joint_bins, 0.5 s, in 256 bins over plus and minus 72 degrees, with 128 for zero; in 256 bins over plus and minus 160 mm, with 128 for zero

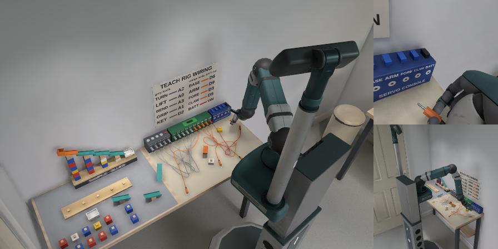R joints 32 66 104 -26 40, 537 -263 60, 28 28 -92, 44 -89 -13, 0, tips 18 35 105, 19 56 108, 7 45 63. Torso joints 796. Base. Camera -348 838 1449, 53 -45 -71, -63 -77 1

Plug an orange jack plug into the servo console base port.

121 127 118 164 180 0 129 130 127 129 126 126 128 128 128 128 128 128 128
